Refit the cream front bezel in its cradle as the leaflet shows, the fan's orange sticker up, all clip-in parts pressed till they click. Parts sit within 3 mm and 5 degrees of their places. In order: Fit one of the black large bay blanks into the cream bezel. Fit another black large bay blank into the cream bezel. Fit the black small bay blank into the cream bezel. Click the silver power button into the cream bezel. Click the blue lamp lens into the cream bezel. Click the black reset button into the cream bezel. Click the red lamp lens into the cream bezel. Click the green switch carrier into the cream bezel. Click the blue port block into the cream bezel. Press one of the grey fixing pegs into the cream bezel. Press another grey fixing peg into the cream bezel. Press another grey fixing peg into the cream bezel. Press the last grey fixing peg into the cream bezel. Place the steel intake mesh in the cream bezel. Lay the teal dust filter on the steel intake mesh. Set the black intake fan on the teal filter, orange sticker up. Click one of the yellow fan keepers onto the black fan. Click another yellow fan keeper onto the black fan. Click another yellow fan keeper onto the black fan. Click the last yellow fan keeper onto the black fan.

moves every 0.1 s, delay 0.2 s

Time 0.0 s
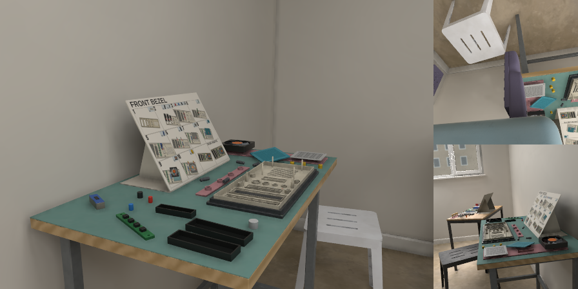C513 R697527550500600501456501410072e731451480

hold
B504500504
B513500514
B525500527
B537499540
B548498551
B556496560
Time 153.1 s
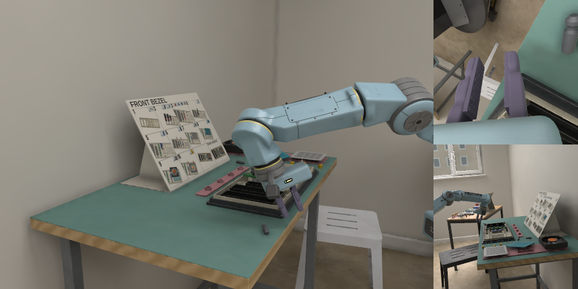C513 R536586438537593505408538494025e598527439

R477494494526494518500
R474494494523491519500
R475495493521490518500
R482502495515493512500
R491510498508496506500
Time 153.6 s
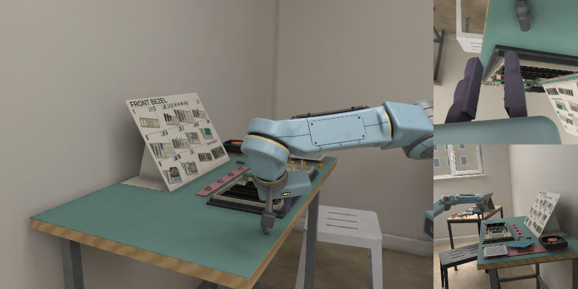C513 R524583435506582556400508498025e601540424

R496509500503498503500
hold
hold
R500508500
R500515499500499500500
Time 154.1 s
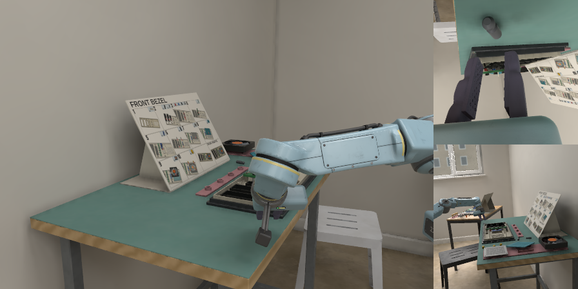C513 R521585434495576565400500493025e602543421

R500517500
R501513500500500500492
R501510500
R502508499500500500478
hold
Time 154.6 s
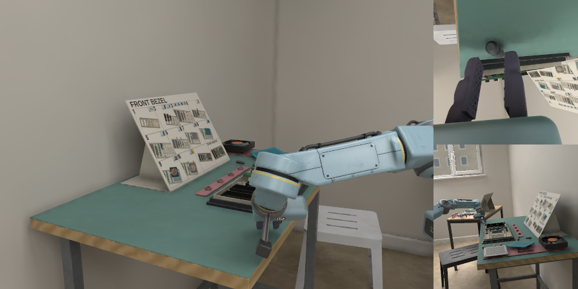C513 R521591434495576565400500493022e602545420

hold
hold
R500499500
R500490500
R500480502498501500500
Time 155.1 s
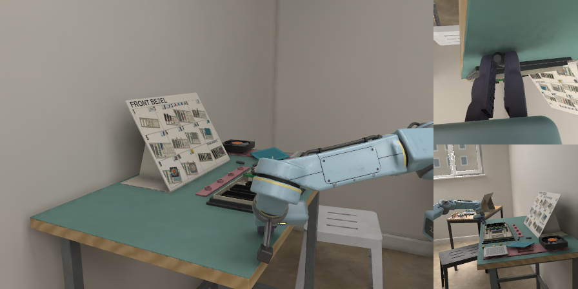C513 R521593433495576565400500493010e603545419

R499476513492505500500
R499479525486509500500
R498484536479514501500
R498488541473518502500
R497490545471519504500
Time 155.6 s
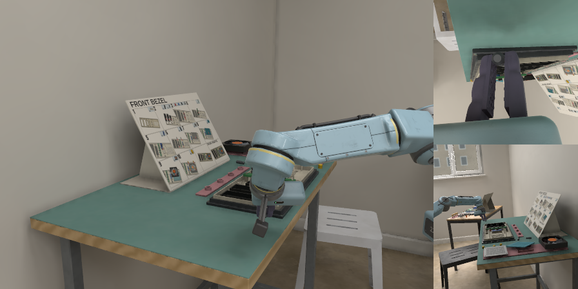C513 R521584439499583556400499500010e602537424

R496491545472519506500
R495491545472518508500
R494492546473518510500
R494493546474519512500e503476542
R493495546475519514500e504479540
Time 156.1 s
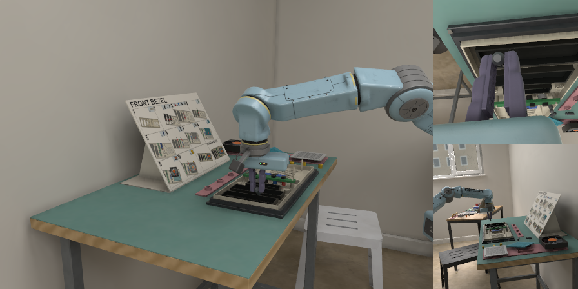C513 R519579463502600507406499534010e599518448

R492495547476519516500
R492496548477519518500
R491497549478519520500
R491498548481518520500
R493504541485516518500
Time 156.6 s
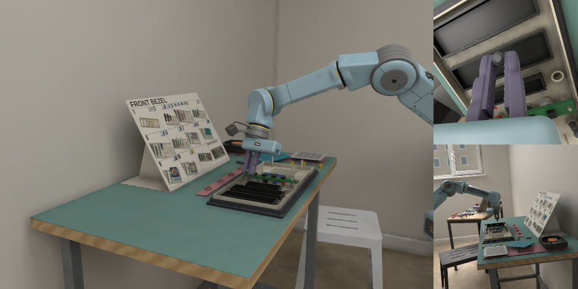C513 R516576489469589466425499566010e601507471

R495511532489512515500
R497517518494507509500
R499520506498502503500
R500514499
hold
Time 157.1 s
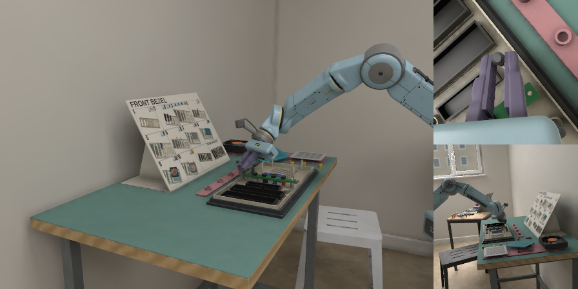C513 R512581508436565458445499583010e602507488

hold
hold
R500503499501500500500
R500505498502500499500
R499508498
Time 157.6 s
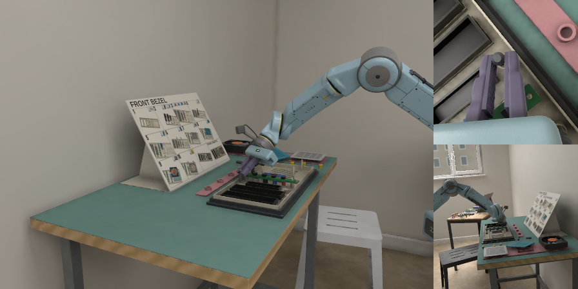C513 R513583508436565459444498583010e601507488

R499509499
R500511500
R500511500
R500509500
hold
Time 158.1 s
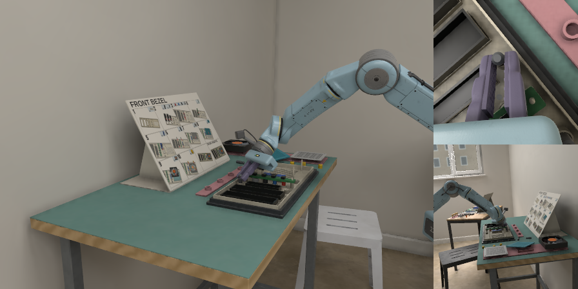C513 R512587507436565459444498583010e600509488

hold
R500503500
R500498500
R500497500
hold
hold
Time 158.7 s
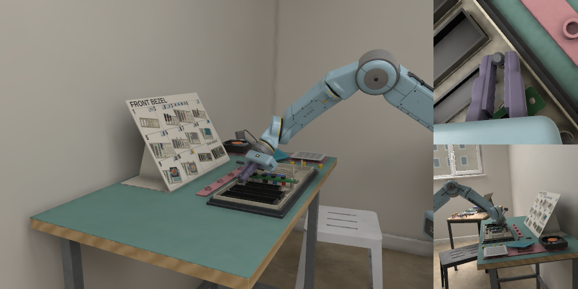C513 R512587507437566459444498583010e600509488

hold
R500500500
R500502500500500500510
R500502500500500500507
hold
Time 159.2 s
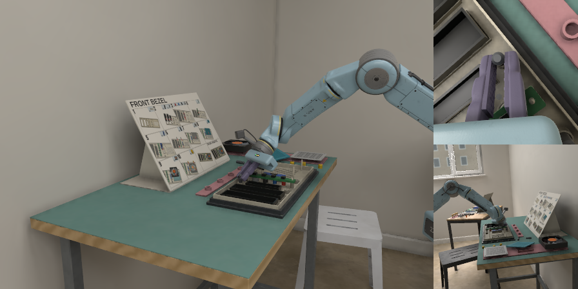C513 R512587507437566460444498583010e600509488

hold
R500499500
R500491500
R500481501501498500500
R506478506503491497503e504495503
R513482513505484493504e502500510
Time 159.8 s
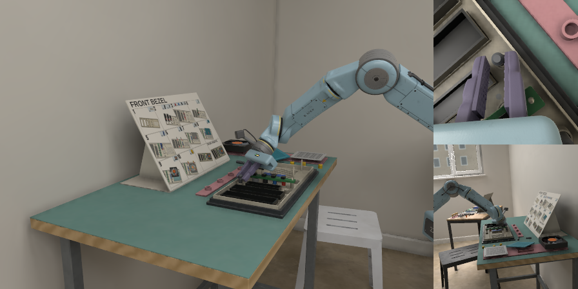C513 R512586508437566459444498583017e601508488

R519489518508477491500
R523495521510472491503
R523499523512471491500
R521500524513470492503
R518499524514470494500
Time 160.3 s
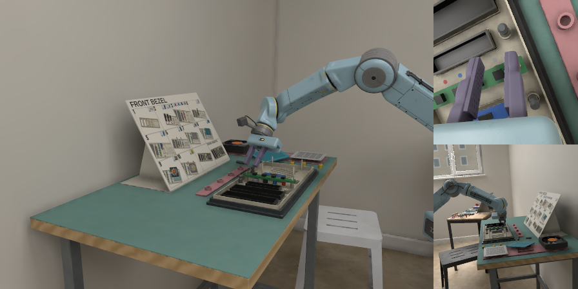C513 R521577516464579451417497555024e601510497

R515500526514470495503
R512500526514471497500
R509501527515471498503
R506500527515470500500
R503502529515470502503
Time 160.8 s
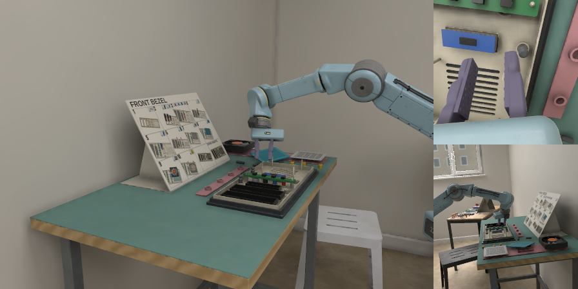C513 R529577528495592462400498508030e599516504

R501502530515470504500
R498502530514471505500
R494503531513471507500
R492504533513471509503
R489503533512471510500
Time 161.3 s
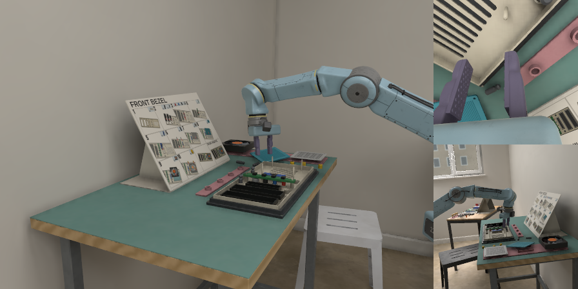C513 R530577546504600492414500448036e598520508

R487504534510471511500
R484505535509471512500
R483504535508472513500
R482505535506472514500
R483508532504475513500
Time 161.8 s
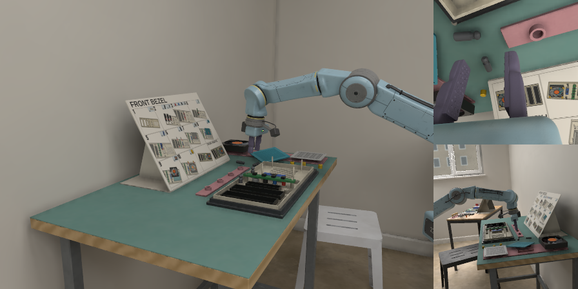C513 R525579563487599509450501413039e600521514

R489514520502484509500
R495518507500493505500
R498512501
hold
hold
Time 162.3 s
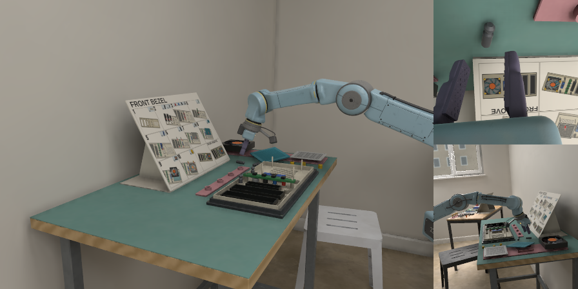C513 R518585575467594506485501401039e602529526

R501510500
R501519501501501500500
R500520501
R500514500500500500478
R501507504
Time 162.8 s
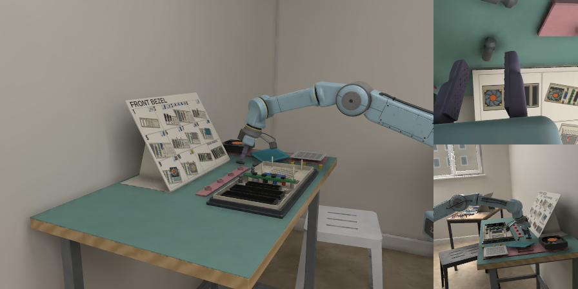C513 R518591576467594507484502401039e602530527

R501502508500500500461
R501500506
hold
hold
hold
